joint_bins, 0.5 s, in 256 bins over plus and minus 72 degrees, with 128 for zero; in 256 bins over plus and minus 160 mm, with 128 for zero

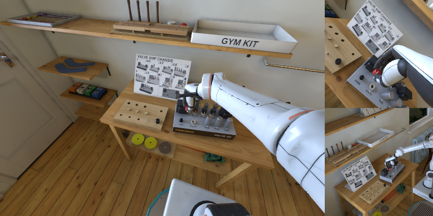R joints -22 -13 127 -9 31 -7, 513 200 175, 4 1 -100, 93 36 4, 17, tips 21 46 176, 34 83 178, 9 85 177, -15 60 80, -31 60 72. Torso joints 434. Base. Head 19 47. Camera 16 183 680, 64 22 -73, 32 -95 0

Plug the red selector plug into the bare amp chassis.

148 128 138 184 128 46 4 128 128 128 128 128 128 128 128 128 128 128 128 128 128 128 128 128 128 128 128 128
